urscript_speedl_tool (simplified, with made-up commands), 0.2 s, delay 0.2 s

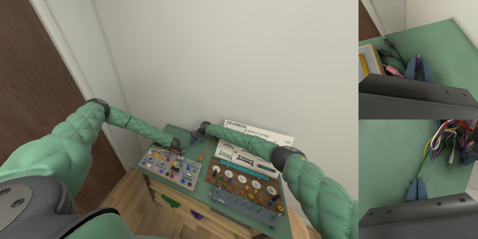R 102 806 671, -50 87 -3, -87 -50 2, 3. L -110 804 677, -36 68 64, 87 0 49, 16. Camera 827, 0 63 78, 100 0 0

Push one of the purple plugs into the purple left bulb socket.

right: speedl(in_tool([0.000, 0.000, 0.000, 0.00, 0.00, 0.00]), a=5)
right: rq_move(255)
left: speedl(in_tool([-0.001, -0.001, 0.002, 0.00, 0.00, 0.00]), a=5)
left: rq_move(218)
